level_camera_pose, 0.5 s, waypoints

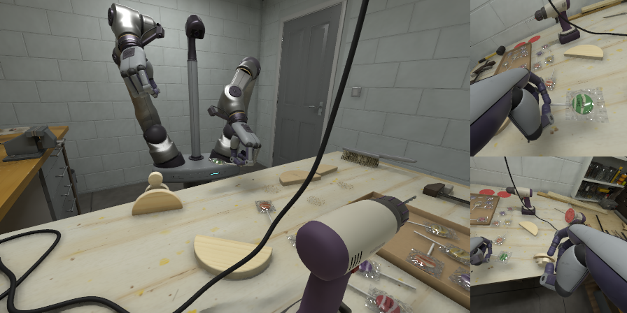R -223 43 614, 34 93 16, 8 14 -99, 0, tips 17 36 113, 24 66 114, 6 36 99, -11 31 88. L 17 252 620, -18 97 -13, -68 -3 74, 0, tips 16 -43 113, 23 -55 113, 6 -34 90, -11 -29 81. Camera 327, 1 32 95, 100 -2 0
R444511403534593516508514401000t500500500i500500500m500500500r500500500 L504563405482597487432497574000t500500500i500500500m500500500r500500500

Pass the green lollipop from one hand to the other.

R449511398559577525498532405000 L497548401454586477426477563000t501497498i500501499
